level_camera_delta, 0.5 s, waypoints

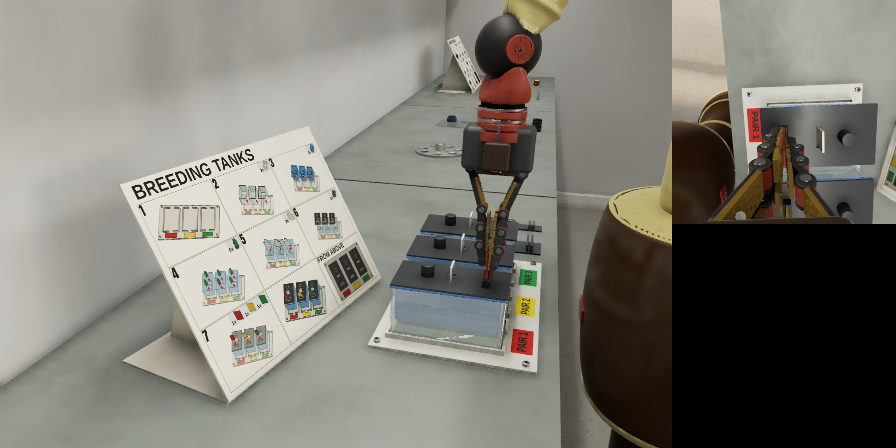R 213 340 807, -2 100 -4, -95 0 31, 2. Base. Camera 479, 0 34 94, 100 1 0

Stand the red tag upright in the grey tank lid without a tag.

R499505499504500499498 B500500500
